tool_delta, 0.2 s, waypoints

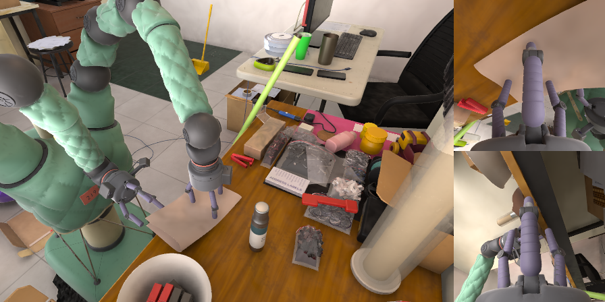R -200 576 427, 79 5 -61, -9 100 -3, 70. L -45 574 451, 2 100 2, -63 3 -77, 79. Camera 582, 0 65 76, 100 0 0

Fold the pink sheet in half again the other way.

R507501502499501508500 L498500502500499498500
